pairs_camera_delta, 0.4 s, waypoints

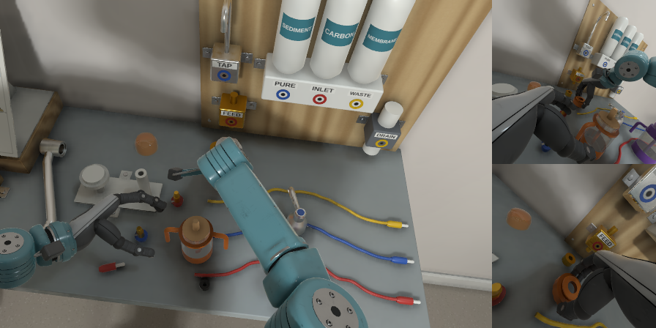R -47 24 830, -8 56 82, 14 -81 57, 51, tips 15 14 124, 21 81 125, 4 80 125. L -168 115 697, 87 34 37, -8 82 -57, 76, tips 15 -1 125, 21 -92 126, 4 -93 126. Base. Camera 731, 8 -57 -82

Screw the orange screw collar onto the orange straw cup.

R: position x=-1 y=-11 z=-41 rotation rx=+2.0 ry=-16.6 rz=-23.5 grip=-15 thumb thumb_x=+1 thumb_y=+20 thumb_z=-3 index index_x=-1 index_y=-14 index_z=-2 middle middle_x=+0 middle_y=-7 middle_z=-1 | L: rotation rx=+0.0 ry=-0.1 rz=+0.1 grip=+1 thumb thumb_x=+0 thumb_y=+0 thumb_z=+0 index index_x=+0 index_y=+0 index_z=+0 middle middle_x=+0 middle_y=+0 middle_z=+0 | base forward=+0 left=+0 turn_left=+0.0
